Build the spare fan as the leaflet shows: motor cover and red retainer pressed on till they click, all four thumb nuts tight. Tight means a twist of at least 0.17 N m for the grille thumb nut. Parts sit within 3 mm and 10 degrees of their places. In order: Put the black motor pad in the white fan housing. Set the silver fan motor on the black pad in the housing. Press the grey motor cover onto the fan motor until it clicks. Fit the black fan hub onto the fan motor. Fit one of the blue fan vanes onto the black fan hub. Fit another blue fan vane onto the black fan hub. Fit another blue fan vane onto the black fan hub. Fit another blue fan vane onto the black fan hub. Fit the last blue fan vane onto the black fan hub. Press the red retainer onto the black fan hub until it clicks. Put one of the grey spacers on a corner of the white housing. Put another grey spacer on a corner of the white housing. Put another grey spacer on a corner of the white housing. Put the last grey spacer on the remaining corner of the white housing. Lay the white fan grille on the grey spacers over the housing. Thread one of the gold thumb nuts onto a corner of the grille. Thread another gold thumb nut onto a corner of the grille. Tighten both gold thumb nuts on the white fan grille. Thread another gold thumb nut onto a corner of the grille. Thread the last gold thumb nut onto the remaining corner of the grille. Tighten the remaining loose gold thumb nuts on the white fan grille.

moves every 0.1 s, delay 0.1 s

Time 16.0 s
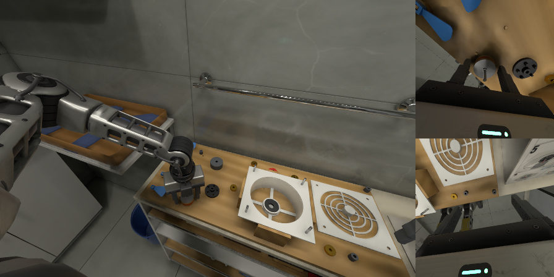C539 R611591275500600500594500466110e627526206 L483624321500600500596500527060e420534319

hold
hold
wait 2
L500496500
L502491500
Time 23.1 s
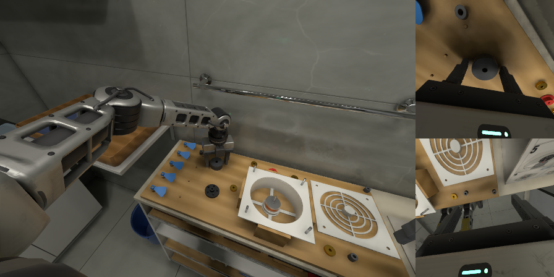C539 R611591275500600500594500466110e627526206 L509624360500600500599500516068e452542324

hold
hold
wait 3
L500495500
L500491500
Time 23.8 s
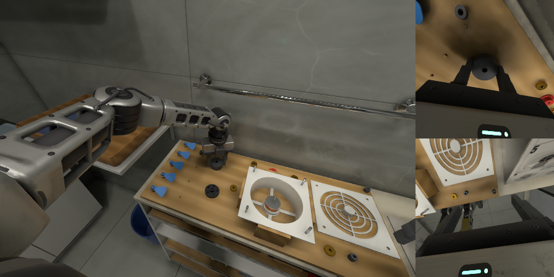C539 R611591275500600500594500466110e627526206 L509624360500600500599500516051e452542324

L500486500
L500484500
L500480500502500499500
L500477500505500498500
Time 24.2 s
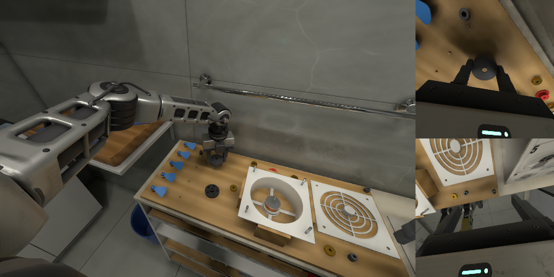C539 R611591275500600500594500466110e627526206 L509619360500600500599500516051e451539325

L500475500507500498500
L502475498506500498500
L510480487e499485500
L520487474e509488500
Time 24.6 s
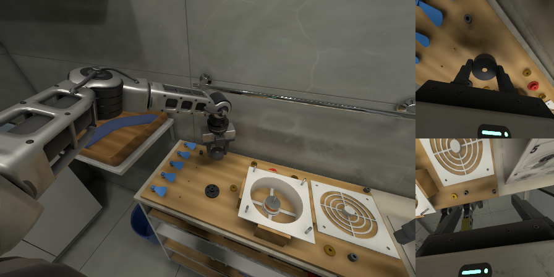C539 R612591275500600500594500466110e627526206 L510608359503600509599495516051e446532325

L528491465498500501500e518493500
L531492461497500501500e521493499
L532492460497500501500
L533492460497500501500
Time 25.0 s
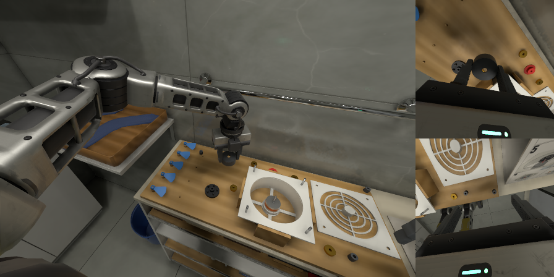C539 R611591275500600500594500466110e627526206 L520603345503600507599496516051e452528325

L535492462497500501500
L537494464497500501500
L538501465497500500500
L538509467498500500500
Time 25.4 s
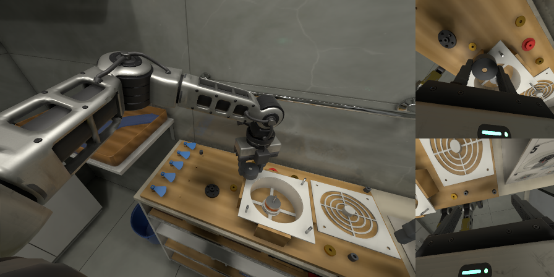C539 R611591275500600500594500466110e627526206 L536600329501600503599499517051e466527323

L534513470498500500500
L527513475
L515515486
L505515496
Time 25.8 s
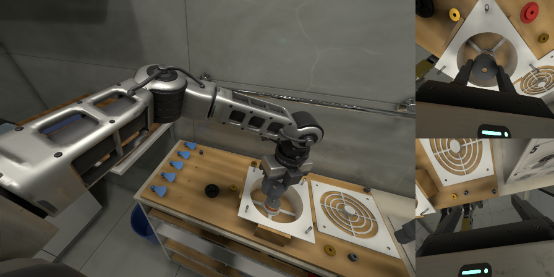C539 R611591275500600500594500466110e627526206 L550605316500600500599500517051e480531318

L500513500
L500509501
L500505500
L500502500
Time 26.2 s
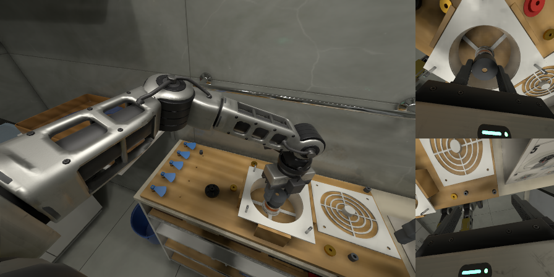C539 R611591275500600500594500466110e627526206 L552610315500600500599500517051e482534317

hold
hold
L499501500
L499503500
L499506500
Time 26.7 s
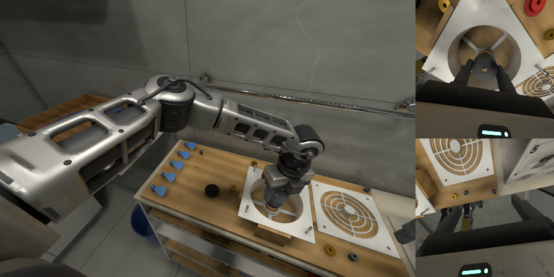C539 R611591275500600500594500466110e627526206 L551611314500600500599500517051e482535317

L500509500
L500511500
L500510500
L500506500
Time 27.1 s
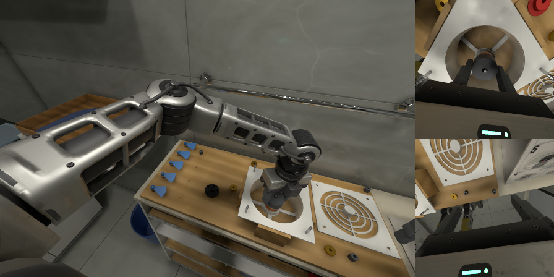C539 R611591275500600500594500466110e627526206 L551615315500600500599500517051e483537317

hold
hold
L499502500
L499500500
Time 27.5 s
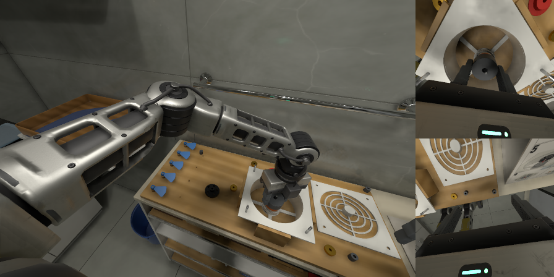C539 R612591276500600500594500466110e627526206 L552615315501600500599499517051e482537317

hold
L500501500
L500502500
L500503500
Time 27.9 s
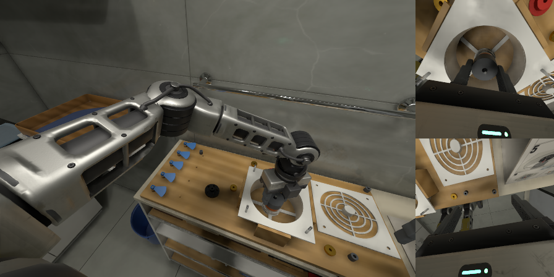C539 R611591275500600500594500466110e627526206 L551615315501600500599499517051e483537317

L500504500
hold
hold
L499502500
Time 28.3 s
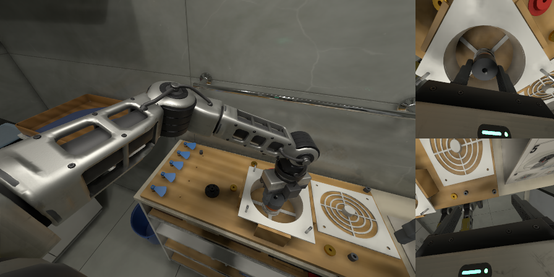C539 R612591276500600500594500466110e627526206 L552615315501600500599499517051e483537317

L499500500
hold
L500501500
L500502500
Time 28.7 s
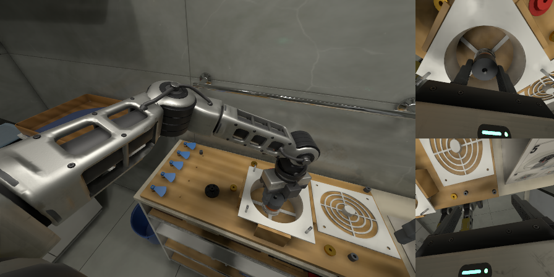C539 R611591275500600500594500466110e627526206 L551615315501600500599499517051e482537317

L500503500
hold
hold
L499503500
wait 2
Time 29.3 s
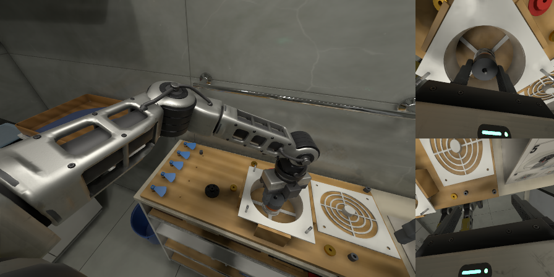C539 R612591276500600500594500466110e627526206 L551615315501600500599499517051e482537317

hold
L499503499
hold
L500503500
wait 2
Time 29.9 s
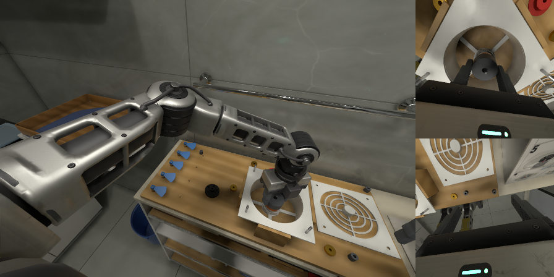C539 R612591276500600500594500466110e627526206 L552615315501600500599499517051e483537317

hold
hold
L499504500
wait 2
L499502500
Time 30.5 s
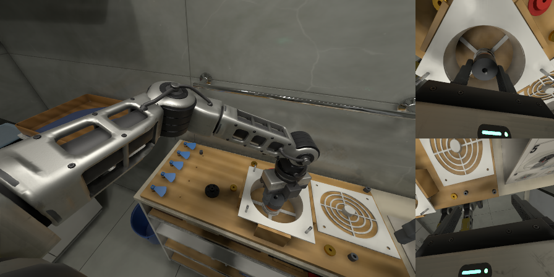C539 R612591276500600500594500466110e627526206 L552615315501600500599499517051e483537317

L499501500
L499501500
hold
L499502500
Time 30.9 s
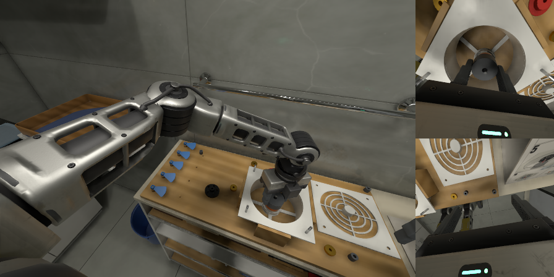C539 R611591275500600500594500466110e627526206 L551615315501600500599499517051e482537317

L499503500
hold
L498503500
hold
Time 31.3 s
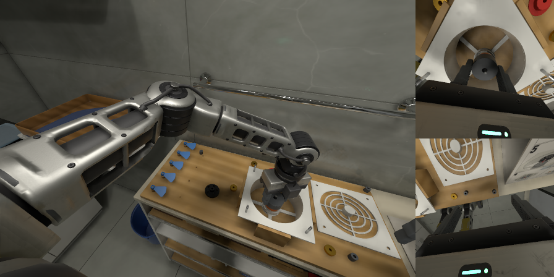C539 R612591276500600500594500466110e627526206 L551615315501600500599499517051e482537317

hold
L499503499
hold
L500503499
L500503500
hold
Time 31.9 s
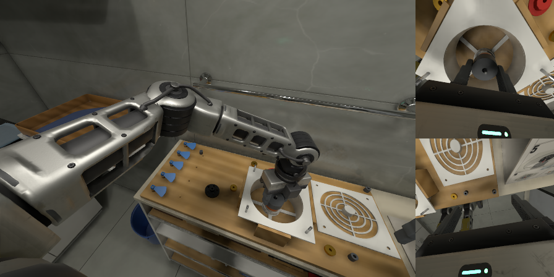C539 R612591275500600500594500466110e627526206 L552615315501600501599499517051e482537317

L499503501
hold
hold
L499504500
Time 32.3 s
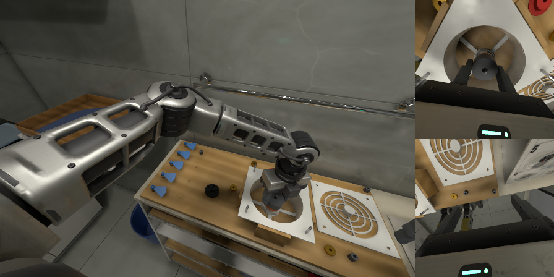C539 R612591276500600500594500466110e627526206 L551615315501600500599499516051e483537317

hold
hold
L499502500
L499501500
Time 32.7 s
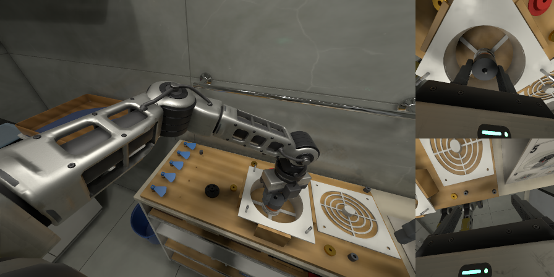C539 R612591276500600500594500466110e627526206 L552615315501600500599499517051e482537317

L499501500
hold
L499502500
L499503500
hold
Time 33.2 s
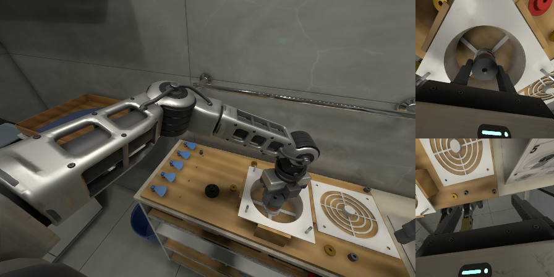C539 R612591276500600500594500466110e627526206 L551615315501600500599499517051e482537317

L498503499
hold
L499503499
L500503499
L500503500
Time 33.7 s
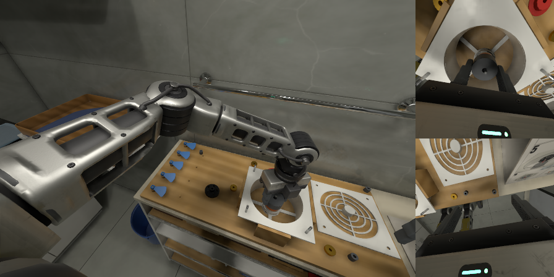C539 R612591276500600500594500466110e627526206 L551615315501600501599499517051e482537317

hold
L500503501
L499503501
L498503501
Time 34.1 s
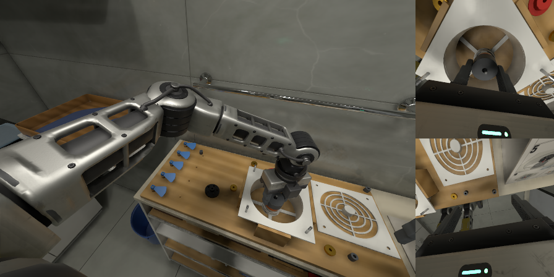C539 R612591276500600500594500466110e627526206 L552615315501600500599499517051e483537317

hold
L498503500
L498504500
L499504500
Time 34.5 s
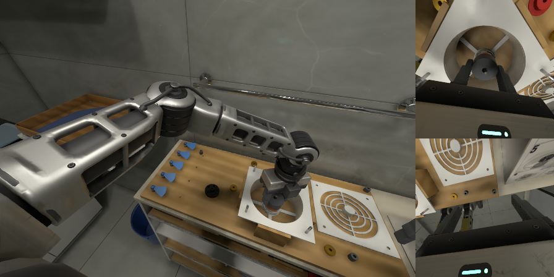C539 R612591276500600500594500466110e627526206 L551615315501600500599499516051e482537317

hold
hold
L499500500
L499497500
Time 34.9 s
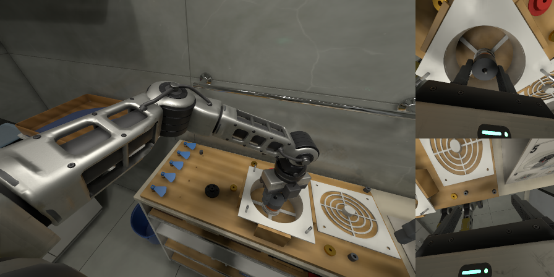C539 R612591276500600500594500466110e627526206 L551615315501600500599499517051e482537317

hold
L500498500
hold
hold
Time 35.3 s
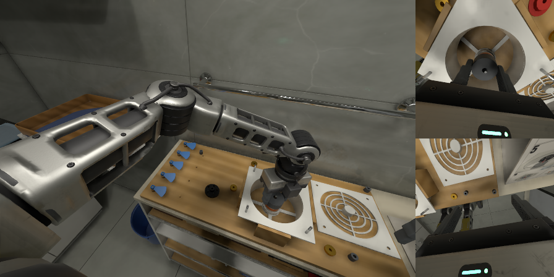C539 R611591275500600500594500466110e627526206 L551614315500600500599500517051e482537317

L501500500
L501501500
L501501500
hold
hold
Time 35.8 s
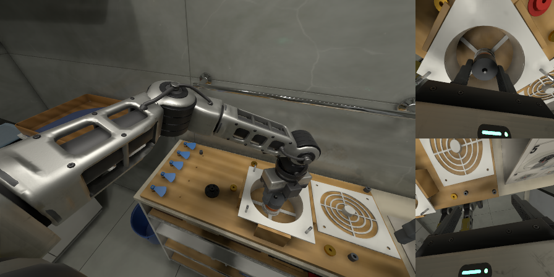C539 R611591275500600500594500466110e627526206 L551614315500600500599500517051e483537317

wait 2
L500501500
L500502500
L500504500
L500505500
L500505500
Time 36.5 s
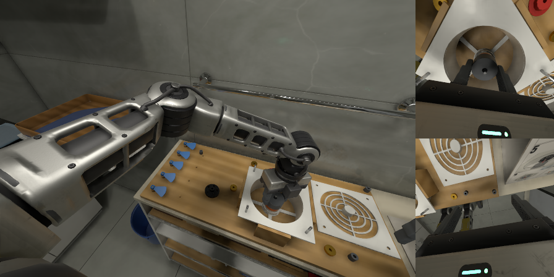C539 R611591275500600500594500466110e627526206 L551615315500600500599500517051e483538317

hold
hold
hold
L500506500
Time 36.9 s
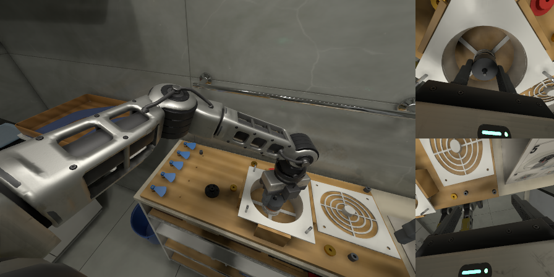C539 R611591275500600500594500466110e627526206 L551617315500600500599500517051e483538317

L500511500
L500512500
L500510500
L500511500
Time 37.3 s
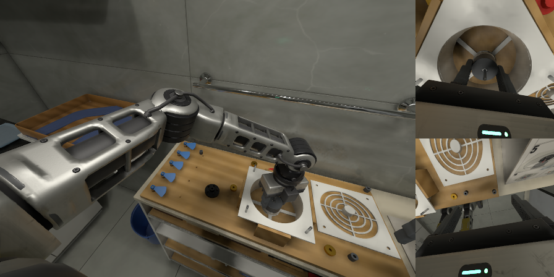C539 R612591276500600500594500466110e627526206 L552620315500600500599500517051e484540316

L500513500
L500513501
hold
L500506501
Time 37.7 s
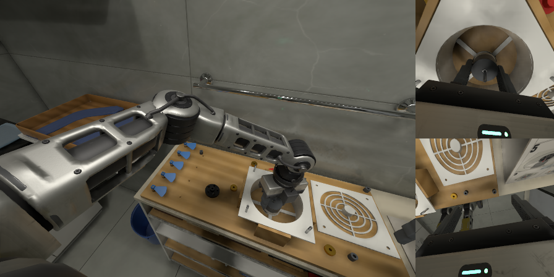C539 R612591276500600500594500466110e628526206 L552621315500600500599500517051e484541316

L500502501
L500497501
L500494501
L500493500
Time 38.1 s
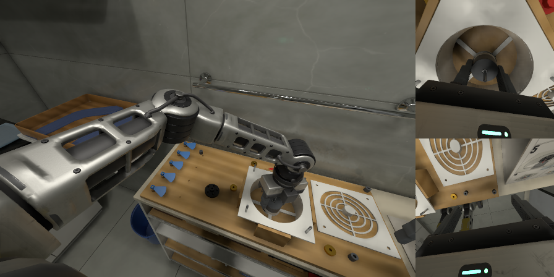C539 R611591275500600500594500466110e627526205 L551621315500600500599500517051e483541316

hold
hold
hold
L500501500
L500504500500500500513
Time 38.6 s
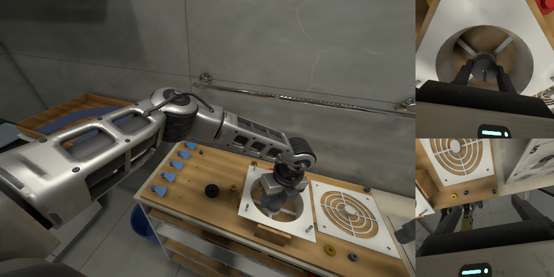C539 R611591275500600500594500466110e627526205 L551620315500600500599500517051e483540316

L500503500
L500501500
hold
L500500499
L500494499
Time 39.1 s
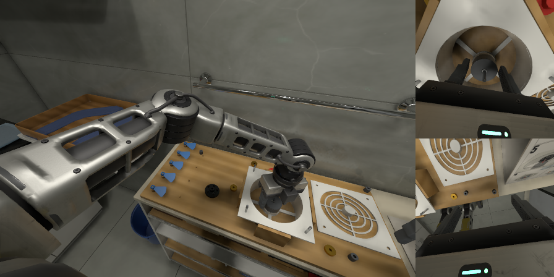C539 R611591275500600500594500466110e627526206 L551621315500600500599500517064e483541316

L499486500500500500504e498488502
L494476504
L487470507
L475471512
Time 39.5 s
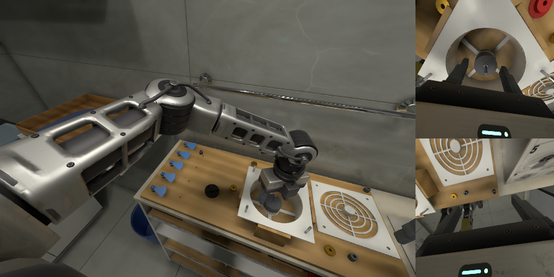C539 R611591275500600500594500466110e627526206 L550613316501600500599499517068e482536317

L464477516
L456486517
L453495515
L452502513
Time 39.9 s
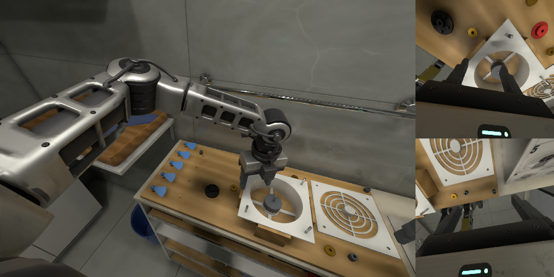C539 R611591275500600500594500466110e627526206 L533605322501600500599499517068e467529323

L452507512
L452513512
L455518511e463503499
L465522508
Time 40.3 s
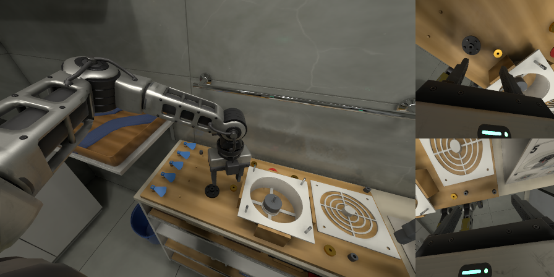C539 R612591275500600500594500466110e627526206 L512609327501600500599499517068e446529325

L478524505
L489520502
L496513501
hold
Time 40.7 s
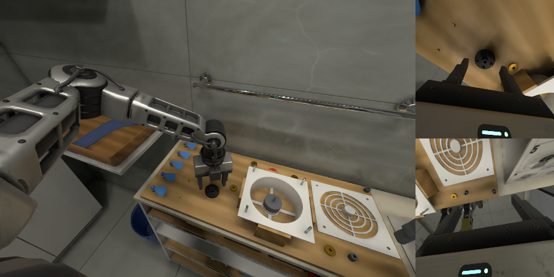C539 R611591275500600500594500466110e627526205 L504617329501600500599499517068e438532324

hold
hold
L501508500
L501515500
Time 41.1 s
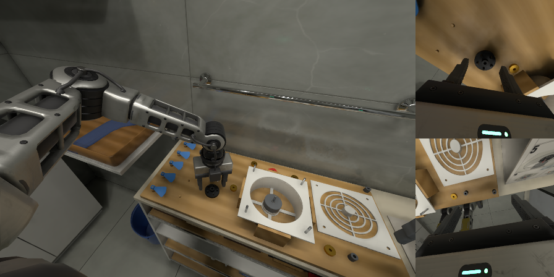C539 R611591275500600500594500466110e627526206 L504618329501600500599499517068e438533324

L500518500
L500515500
L500509499
L500503500
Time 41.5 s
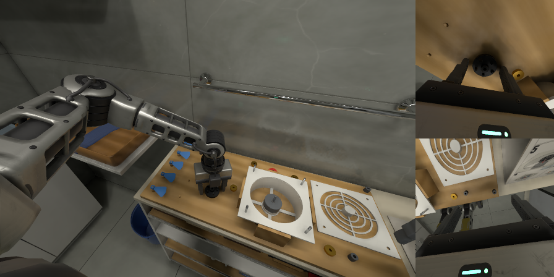C539 R611591275500600500594500466110e627526206 L504625329500600500599500517068e440537324

hold
L500500500500500500478
hold
hold
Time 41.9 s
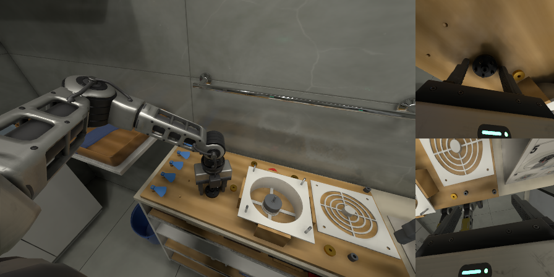C539 R611591275500600500594500466110e627526206 L504626329500600500599500517052e440537324

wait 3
L500496500
L501491500
L507482498500501500500
L514474494500502501500
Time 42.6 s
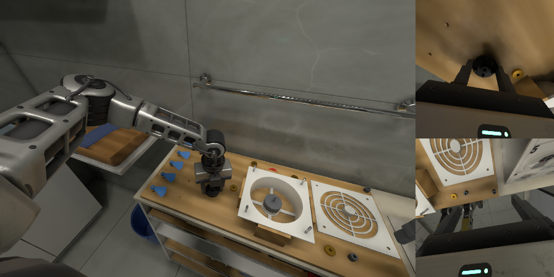C539 R611591275500600500594500466110e627526206 L504624329500600500599499517051e440536324

L523468490500504501500
L530466488500505500500
L536469488500506500500e529484500
L540475488500506500500e536486498
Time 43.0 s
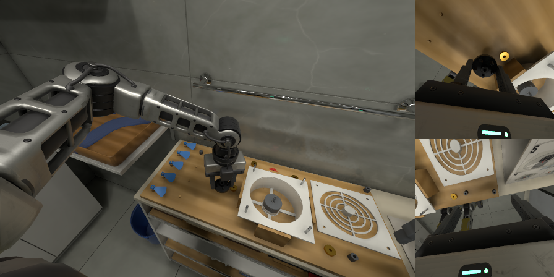C539 R611591275500600500594500466110e627526206 L514611325500600500599500511051e446530325

L544485487500506500500
L546494487500506500500
L547499487500506499500
L547502486500505499500
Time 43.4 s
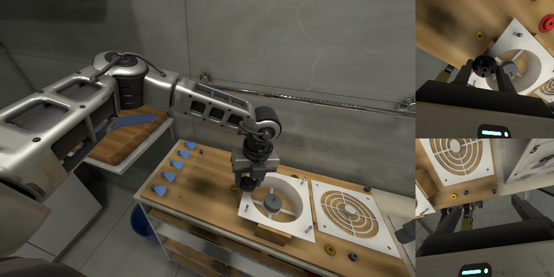C539 R611591275500600500594500466110e627526206 L532603320499600500600501502051e464527323

L541504488500504500500
L532505490500503500500
L518506494
L506507499
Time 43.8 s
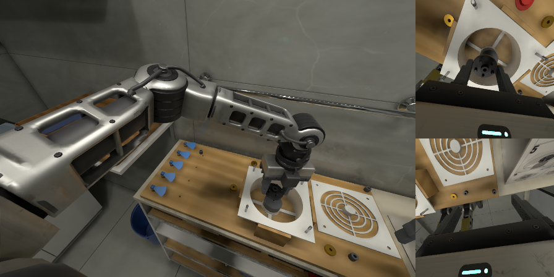C539 R611591275500600500594500466110e627526206 L550605315499600500600501496051e481531318

L500505501500500499500
hold
hold
hold
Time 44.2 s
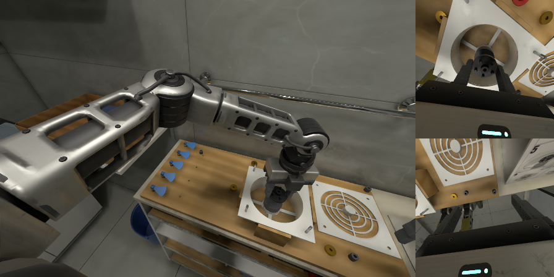C539 R611591275500600500594500466110e627526206 L552606314500600500600500495051e482532317

L499501501
L499502501
L499505501
L500508501
L500506500
